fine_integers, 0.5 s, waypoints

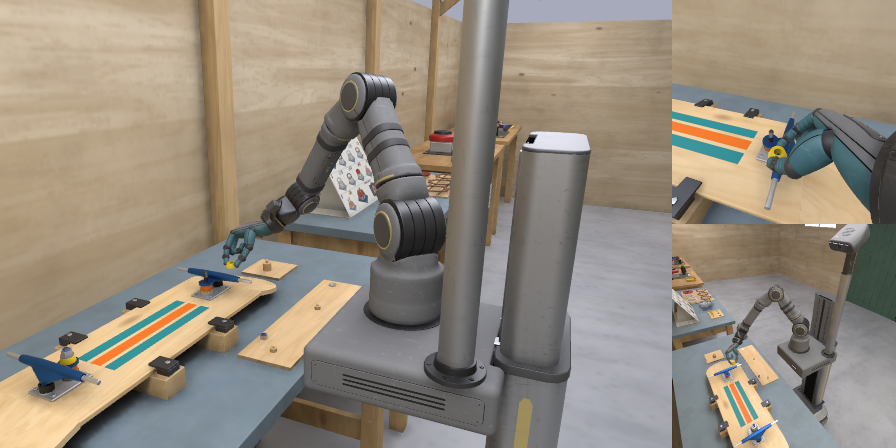R 488 -87 134, 8 63 -77, 99 -13 0, 8, tips 13 25 104, 13 55 106, 6 37 55. Base. Camera -159 841 559, 37 -88 -29, -92 -39 1
48808,-8685,13425,-19461,-17141,-7024,813,1316,2501,10422,1278,5479,10556,554,3669,5537,0,0,0

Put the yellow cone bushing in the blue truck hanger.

54264,-6132,13067,-18239,-18174,-6631,0,1386,2917,10316,1290,5056,10438,552,3671,5553,3,-7,0
